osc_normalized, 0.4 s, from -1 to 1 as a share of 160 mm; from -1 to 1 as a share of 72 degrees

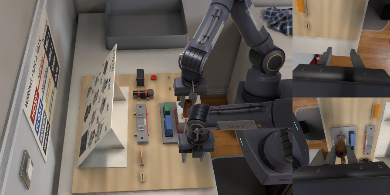R 402 2 238, 0 -1 -100, 100 0 0, 27. L 406 207 199, 0 0 -100, -100 0 0, 50. Base. Camera 596 826 1263, -3 -64 -77, -100 5 0

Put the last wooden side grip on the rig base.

[-0.002, 0.039, -0.122, 0.000, 0.000, 0.000, 0.99, 0.000, 0.000, 0.000, 0.000, 0.000, 0.000, 0.09, 0.000, 0.000, 0.000]
